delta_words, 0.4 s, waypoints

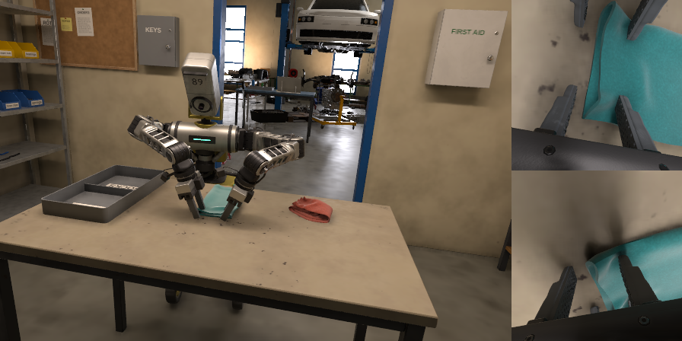R -161 479 1087, 32 95 7, 14 -12 98, 50. L -69 479 1080, -42 89 17, 14 -12 98, 46. Base. Camera 1318, 2 29 96, 100 -6 0

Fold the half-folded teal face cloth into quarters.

R right 1 down 4 away 12 tipaway 4 close 25 L right 2 down 4 away 12 tipaway 4 tipright 1 close 21 B500500500
